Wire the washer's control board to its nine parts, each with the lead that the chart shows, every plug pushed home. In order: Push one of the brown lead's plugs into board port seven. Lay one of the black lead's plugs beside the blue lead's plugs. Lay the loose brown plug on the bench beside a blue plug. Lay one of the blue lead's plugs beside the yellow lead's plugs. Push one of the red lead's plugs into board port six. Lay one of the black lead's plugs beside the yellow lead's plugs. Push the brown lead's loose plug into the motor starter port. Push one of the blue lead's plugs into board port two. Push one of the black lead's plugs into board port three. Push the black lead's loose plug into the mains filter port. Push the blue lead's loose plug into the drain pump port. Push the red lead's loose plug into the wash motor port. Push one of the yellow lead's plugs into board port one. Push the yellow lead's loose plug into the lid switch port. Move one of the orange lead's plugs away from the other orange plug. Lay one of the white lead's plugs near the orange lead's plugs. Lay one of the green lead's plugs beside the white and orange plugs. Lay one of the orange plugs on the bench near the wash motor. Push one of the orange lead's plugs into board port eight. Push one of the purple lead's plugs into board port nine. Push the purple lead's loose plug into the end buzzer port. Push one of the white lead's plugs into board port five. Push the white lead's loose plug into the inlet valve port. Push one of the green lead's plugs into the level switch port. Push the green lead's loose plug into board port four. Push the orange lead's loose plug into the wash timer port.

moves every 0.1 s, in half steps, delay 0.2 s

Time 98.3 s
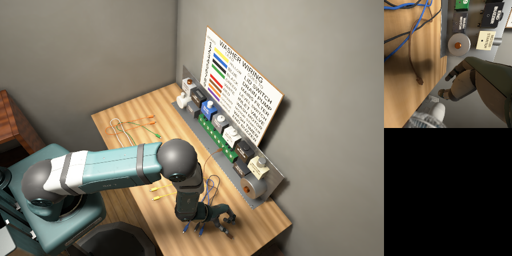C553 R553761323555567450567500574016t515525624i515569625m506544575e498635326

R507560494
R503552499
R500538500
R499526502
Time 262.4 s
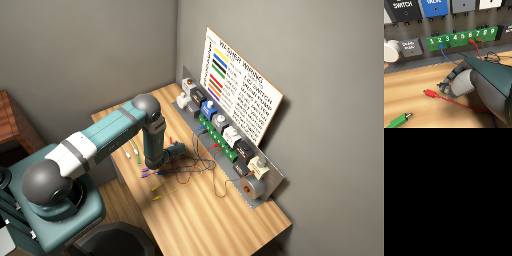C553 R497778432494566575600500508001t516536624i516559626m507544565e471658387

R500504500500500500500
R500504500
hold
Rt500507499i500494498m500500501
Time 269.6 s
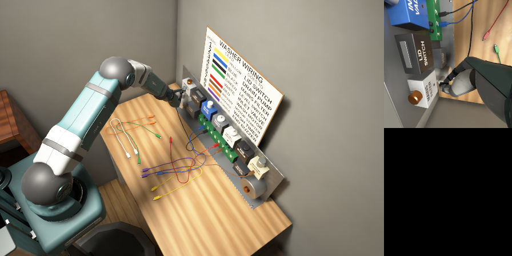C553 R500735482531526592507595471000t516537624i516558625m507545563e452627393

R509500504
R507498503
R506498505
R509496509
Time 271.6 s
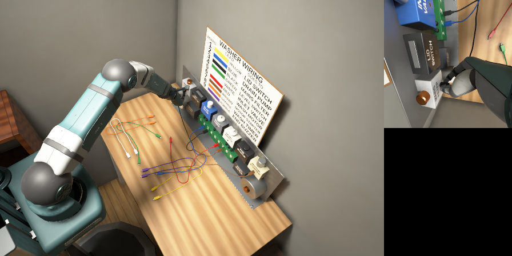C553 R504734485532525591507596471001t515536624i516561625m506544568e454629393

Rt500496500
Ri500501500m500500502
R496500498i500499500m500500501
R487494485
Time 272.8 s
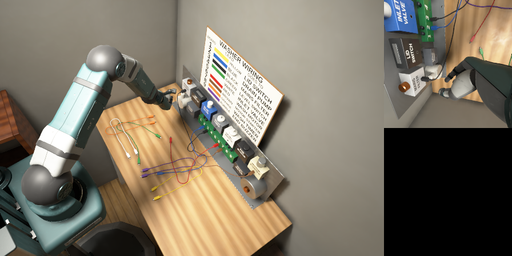C553 R484728470523525594514595472011t515529624i515565625m506543574e446613389

R486512449486454458500
R501516452485452456500
R502514453485454453500
R501514450485454453500
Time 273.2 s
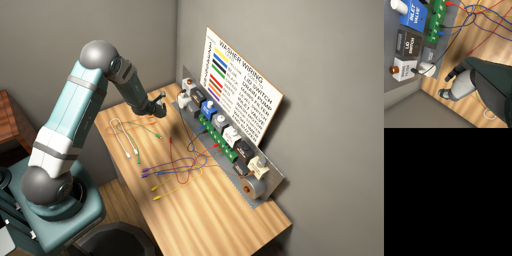C553 R478730459500531595548584473015t515526624i515568625m506543574e447610386

R501514452482454454500
R500514453482456454500
R500512453480456453500
R500512453480456453500
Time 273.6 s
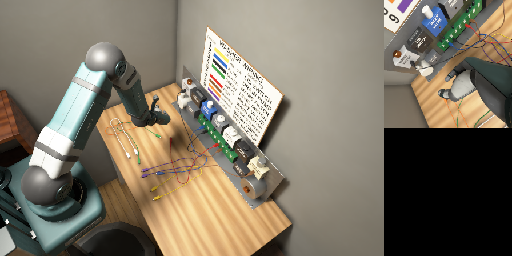C553 R477733448482546587580559486015t515526624i515568625m506543574e450610385

R499512455480456453500
R497512454478456452500
R497512454477456454500
R494510455477458454500
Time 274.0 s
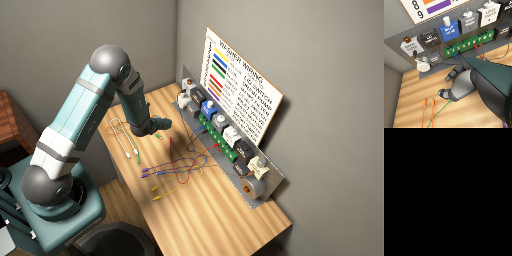C553 R477736439476563574595531504015t515526624i515568625m506543574e453610383

R494508457477458454500
R495506458476458453500
R494506457476458453500
R492504456476458453500
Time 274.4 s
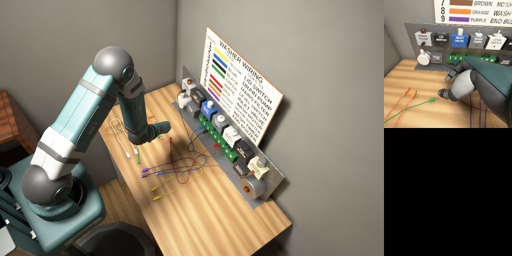C553 R476739428482584552594498535015t515526624i515568625m506543574e456610381

R493504459474458452500
R493502459473458454500
R491502458473458454500
R491504458473460454500
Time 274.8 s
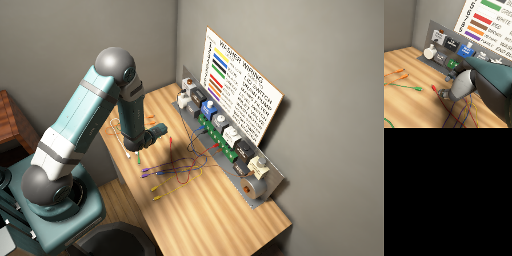C553 R476740418500595532574479564015t515526624i515568625m506543574e457609380

R492504456474460452500
R492504456474460452500
R490506456473460454500
R492508456471460453500
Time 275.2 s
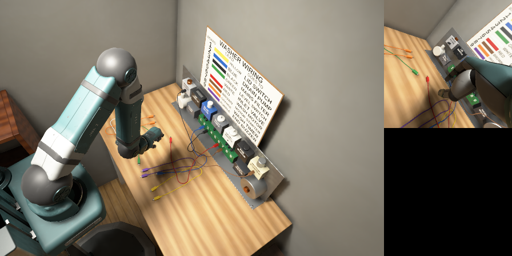C553 R475741409523596519547472584015t515526624i515568625m506543574e457610380

R495508458472462451500
R495508458472462451500
R495514458472464451500
R494530457473466454500
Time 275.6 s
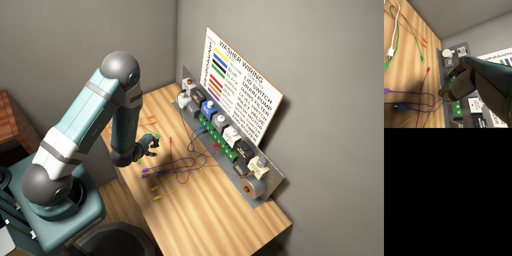C553 R474742399554584510509483598015t515526624i515568625m506543574e460615383

R493544459477472460500
R494550471485484475500
R496544485493494490500
R498526495
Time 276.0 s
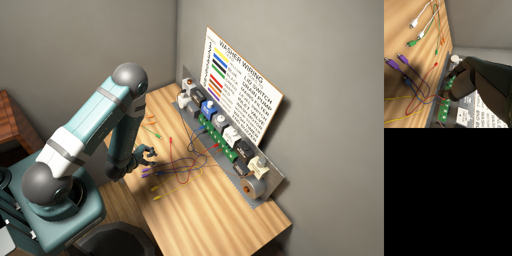C553 R474749391573568510486499599015t515526624i515568625m506543574e464630387

hold
R500502500500500500500
hold
hold
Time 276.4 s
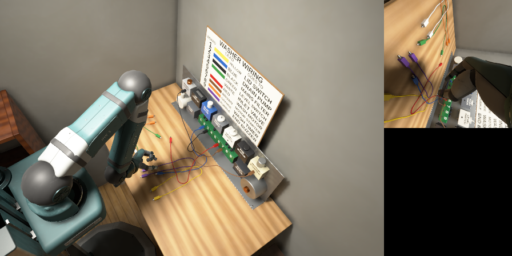C553 R473753391573567510486500599015t515526624i515568625m506543574e465635388

hold
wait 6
R508520502500504504500t500501500i500499500
R516544503498508508500
R525566503499512513500
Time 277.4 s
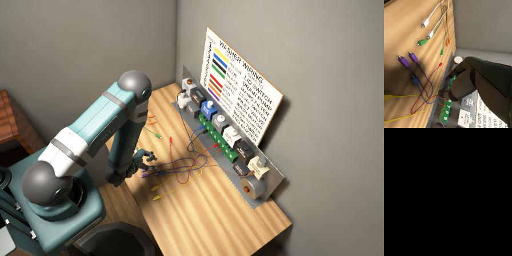C553 R474754391573568510487500599015t515526624i515567625m506543574e465636388

R527578504499514513500
R519576502499510511500
R508564502
R502550501501502503500
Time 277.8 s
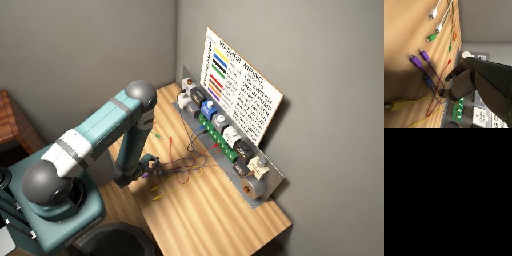C553 R479770391568574503495500600014t515526624i515567625m506543574e469647388

R500534500
R500518500
hold
hold
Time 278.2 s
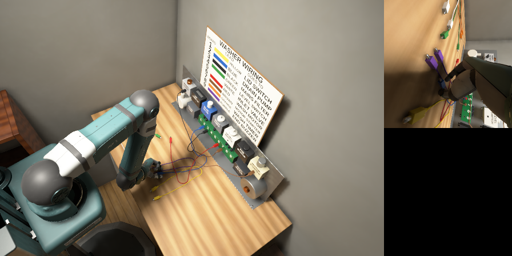C553 R479777391567574503496500600014t515526624i515567625m506543574e470654388

Rt500505500i500495500
hold
Rt500505500i500495500
Rt500504500i500494500
Rt500504500i501494500
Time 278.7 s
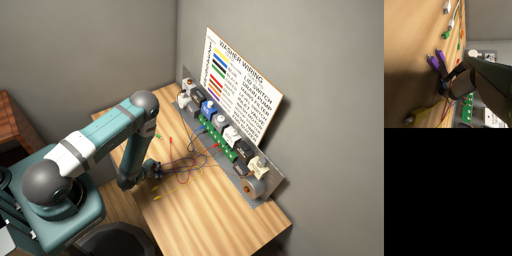C553 R479778391567574503496500600008t515531624i516563626m506543574e470654388

Rt500504500i501494500
Rt500501499i500497499
Rt500508498i501490497m500500499
Rt501514496i502485495m500500497
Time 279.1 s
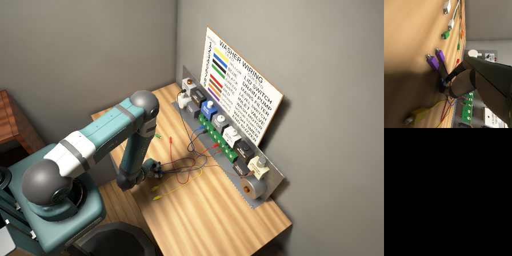C553 R479778391567574503496500600003t515533625i516558626m506543574e470654388

Rt502518494i503482493
Rm500500497
Rm500500497
Rt502516495m500500497
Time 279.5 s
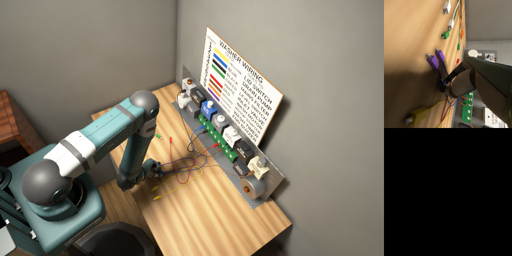C553 R479778391567574503496500600000t515535624i516556626m506544571e470654388

Rm500500497
hold
Rm500500497
hold
R501498498m500500497
R506484487499506502500
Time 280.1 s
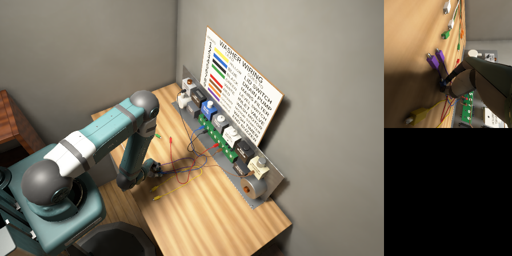C553 R479778391567574503496500600000t515535624i516556626m507544566e470654388

R515470474500512504500
R531468453503522508500m500501498
R548476434505532509500
R563482426505538509500
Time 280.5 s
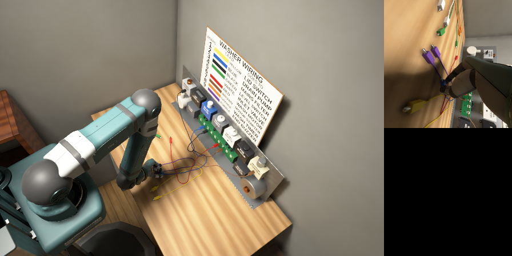C553 R482773386564576498505499600000t515535624i516556626m507544564e474649384

R574486427505542509500
R587484437505540509500
R595480448505538509500
R600472461507534510500
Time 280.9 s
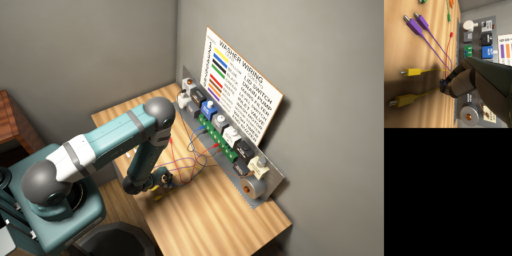C553 R496770371556581483533497594001t515535624i516556626m507545563e486643369

R597464477508532511500
R575448511513524515500
R544434543516516518500
R519430568517510519500
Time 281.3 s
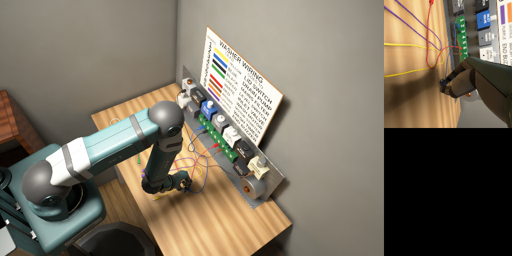C553 R515762368544587478553494585001t514535624i516556626m507545563e488629358

R500438580517508521500
R485464588516508523500
R472492593517508526500
R463518593515508525500
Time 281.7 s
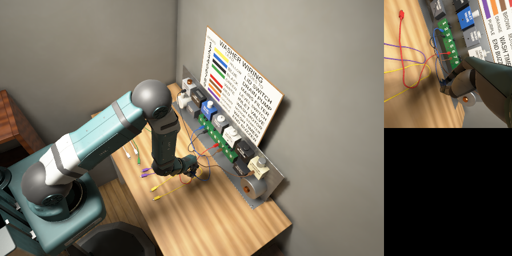C553 R515751383529595486560493580001t514535624i516556626m507545563e479614361

R461534592513506524500
R460544590511508523500
R465548588511510523500
R476558584509514522500
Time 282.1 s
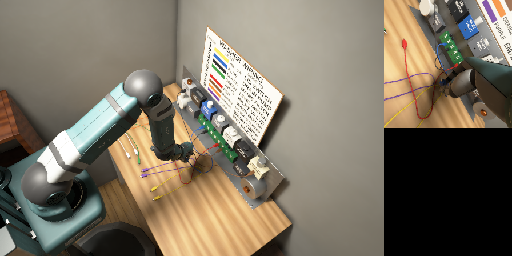C553 R507757402511599494565497576001t514535624i516556626m507545563e474619371

R488564578508516521500
R493560567507514519500
R491550557505510513500
R485534546503504508500
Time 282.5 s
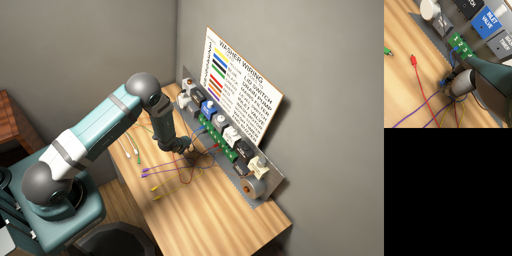C553 R504770418495600500573504569001t514535624i516556626m507545563e473631380

R482522534502500505500
R487512518
R495504506
Rt502511497i502489496m500500502
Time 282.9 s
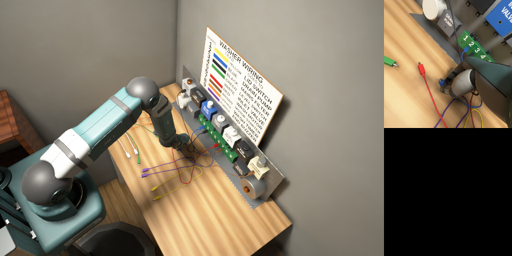C553 R501775426491600501573506568001t514535624i516556626m507545563e471637384

Rt501502499i500500499m500499504
Rt500495500i499508500m500499509
Rt500494500i499508500m500499505
Rt500494500i499508500
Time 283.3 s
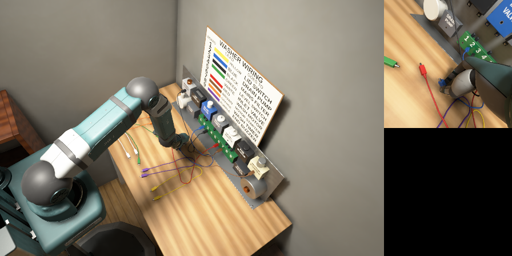C553 R501775426491600501573506568002t515534624i516558626m507544566e471637384

Rt501497500i500503500m500500502
hold
R500496500t500497500i500502500
R500484500m499500502
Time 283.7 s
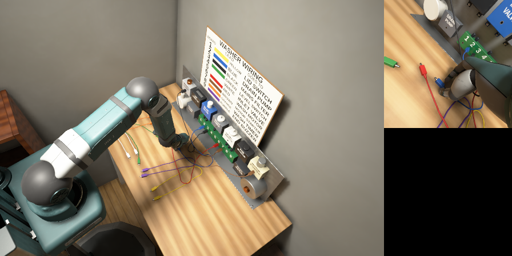C553 R501775426491600501573506568011t515528624i515566626m507544571e471637384

R501468498503502499500t500498500
R502452496503504499500m500500502
R503444493504506500500
R506440492507506499500
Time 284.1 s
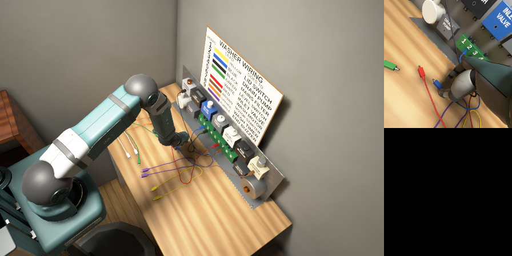C553 R501769426491600503574505567015t515526624i515567626m506543574e470631383

R507442490507508499500
R506452492505506498500
R504466495504504500500
R501482498
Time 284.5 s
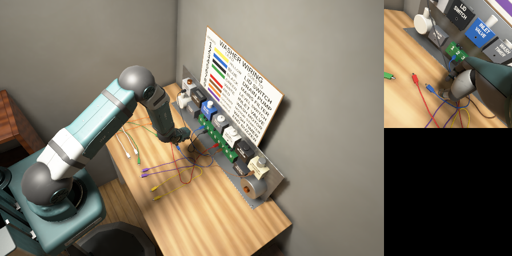C553 R502757424493599508577501563015t515526624i515568626m507543574e468621379

hold
R500500500500500500500
hold
hold
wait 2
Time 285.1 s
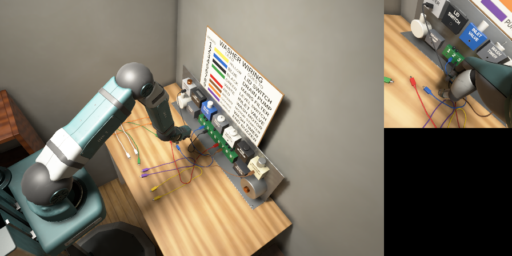C553 R502755424493599509578500563015t515526624i515568626m507543574e468619379

R496520505504504502500
R491540509506508505500
R489560515508510506500
R488568516510512507500
R490568511508510506500
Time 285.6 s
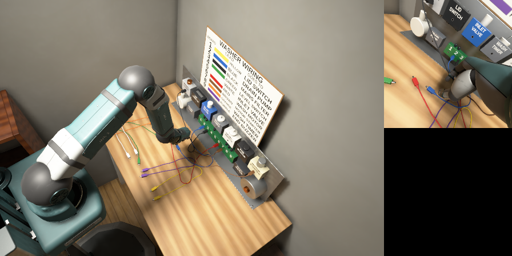C553 R501761425491599512580500560015t515526624i515568626m507543574e468623380

R496558505
R500544500
R500530500
R500516500
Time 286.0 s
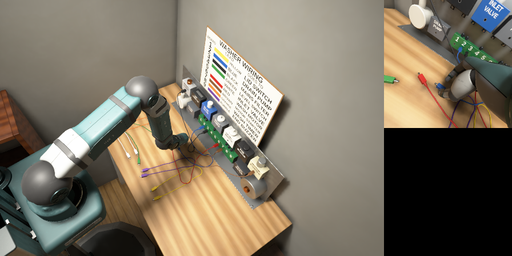C553 R499775428488598517583501555015t515526624i515568626m507543574e470638385

hold
hold
Rt500505500i500494500
hold
Ri500494500
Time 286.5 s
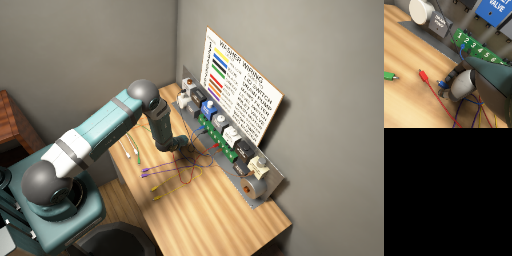C553 R499777428488598517583500555015t515526624i515568626m507543574e471640385

Rt500504500i501494500
Ri501494500
Rt500504500i501494500
Rt500504500i501494500
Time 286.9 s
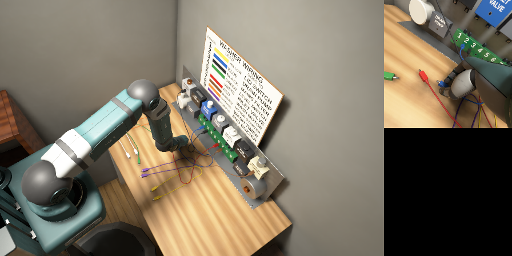C553 R499777428488598517583500555005t515532624i516559626m507544574e471640385

Rt500503499i500495498
Rt501509497i502490496m500500498
Rt501515495i502486494m500500497
Rt501516495i502486494m500500497
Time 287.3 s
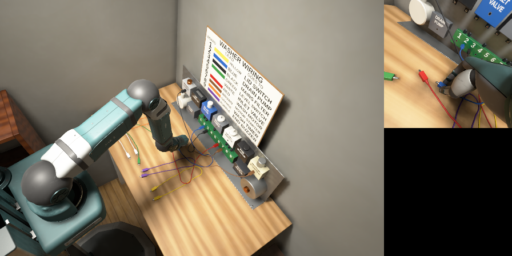C553 R499777428488598517583500555002t515533625i516556626m507544574e471640385

Rt501516495i502485494m500500497
Ri503485494m500500497
Rm500500497
Rm500500497
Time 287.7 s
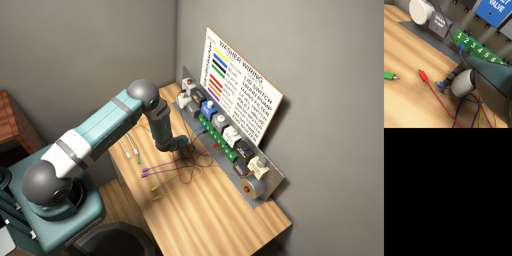C553 R499777428488598517583500555001t515534624i516555625m507544570e471640385

hold
Rt502516494m500500497
Rt502514495i501487495m500500497
R501502498505506503500t502511496i501489496m500500497
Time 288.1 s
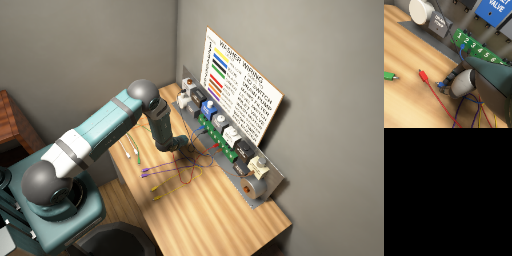C553 R499777428488598517583500555001t515534624i517555625m507544567e471640385

R501502498509512504500t502510498i501491497m500501498
R502502496514520507500t502508498i501492497
R502504496519526511500i501493497m500501499
R502504496522528510500t502507498i500493498
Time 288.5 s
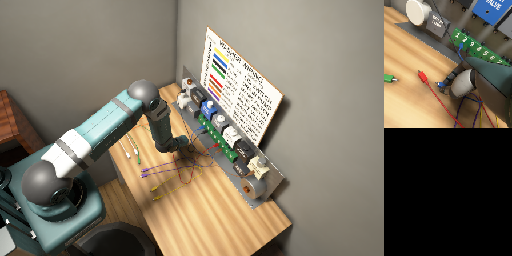C553 R500777428488597521586500552001t515534624i517555626m507544564e471641385

R502504496524526509500i501494498
R503504495524526509500t502506498i501493498m500500501
R503504495527526508500
R503504495528524506500t501505499m500499502
